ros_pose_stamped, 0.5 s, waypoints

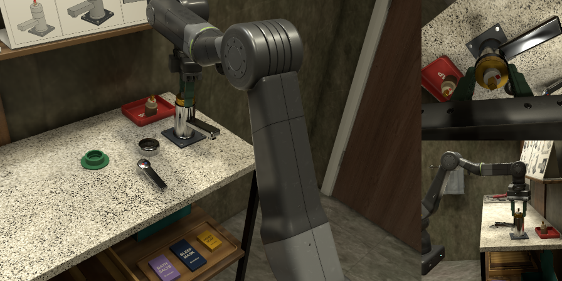R 675 -25 942, 0 0 -100, -98 19 0, 47. Base. Camera -210 382 1471, 72 -40 -56, -44 -90 8
pose: {position: {x: 0.6755, y: -0.0250, z: 0.9416}, orientation: {x: 0.638, y: -0.770, z: 0.000, w: 0.002}}
gripper: {position: 0.0474}
base: {forward: 0.0000, left: 0.0000, turn_left: 0.000}

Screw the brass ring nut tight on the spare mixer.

pose: {position: {x: 0.6755, y: -0.0250, z: 0.9416}, orientation: {x: 0.497, y: -0.868, z: 0.001, w: -0.002}}
gripper: {position: 0.0377}
base: {forward: -0.0002, left: -0.0002, turn_left: 0.000}
